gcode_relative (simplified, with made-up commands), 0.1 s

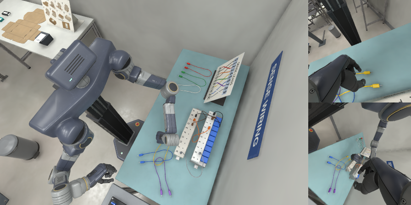R 281 -304 347, 56 10 -82, -18 98 0, 14, tips 15 26 124, 15 68 125, 6 43 74, -10 40 66, -22 39 59. L 401 39 90, 21 27 -94, 96 13 25, 14, tips 15 -27 124, 16 -67 125, 6 -44 74, -10 -40 66, -21 -39 59. Base. Camera 574 -204 1222, -29 35 -89, 89 44 -12

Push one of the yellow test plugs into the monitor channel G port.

T1 G91 G1 X0.0 Y0.0 Z0.0 A0.0 B0.0 C0.0 S14.1
T2 G91 G1 X-4.9 Y-6.1 Z-5.3 A2.4 B1.9 C-2.8 S14.0
